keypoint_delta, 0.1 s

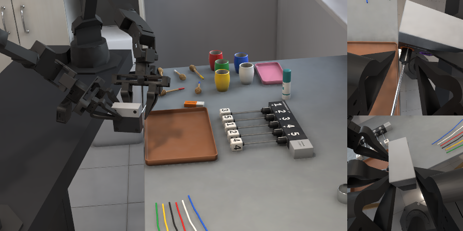R -175 649 1273, 79 60 -15, -19 0 -98, 29. L -130 667 1302, -12 85 -51, -98 -1 20, 37. Camera 1569, -3 46 89, 100 6 0

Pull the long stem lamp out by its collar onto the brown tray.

R500500500498500490502500509 L499506494500501501500501501
